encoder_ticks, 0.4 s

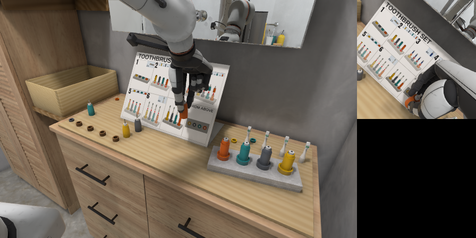R joints 47 6 111 24 40 -67, 509 -348 181, 0 0 -100, 97 -25 0, 13, tips 21 48 177, 35 79 179, 8 85 178, -15 61 80, -31 59 72. Torso joints 520. Camera -77 -392 455, 87 9 -49, 11 -99 2
2582,2119,3317,2325,2506,1290,13,21,48,177,35,79,179,8,85,178,-15,61,80,-31,59,72,520

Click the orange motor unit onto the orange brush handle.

2711,2194,3221,2340,2614,1116,0,24,62,173,33,71,176,9,79,175,-15,62,79,-30,59,72,520
